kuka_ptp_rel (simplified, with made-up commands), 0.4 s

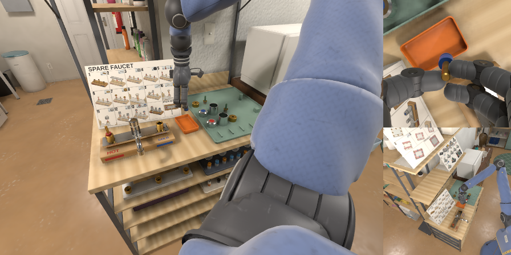R joints 2 131 -11 122 -59 29 9, 503 -610 139, 0 0 -100, -44 90 0, 0, tips 0 -13 159, 15 11 160, -15 7 159. Torso joints 551. Base. Head -56 37. Camera 101 -80 521, 44 -66 -61, -83 -56 0

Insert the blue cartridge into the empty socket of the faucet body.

PTP_REL {A1 -5.42, A2 2.10, A3 8.45, A4 2.16, A5 1.81, A6 0.81, A7 -8.04}
GRIP(0.4)
